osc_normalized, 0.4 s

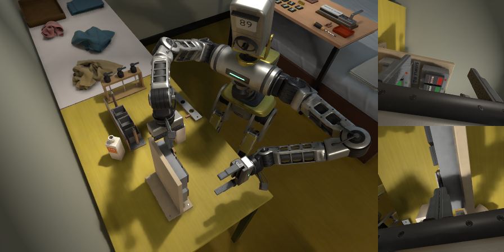R 544 -10 274, 5 13 -99, 94 -34 0, 0. L 533 205 215, 94 -34 1, -1 0 100, 110. Base. Camera 877 345 995, -48 -38 -79, -62 78 0

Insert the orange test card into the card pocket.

[0.000, 0.001, 0.025, 0.004, -0.001, 0.000, 0.73, 0.000, 0.000, 0.000, 0.000, 0.000, 0.000, -1.00, 0.000, 0.000, 0.000]
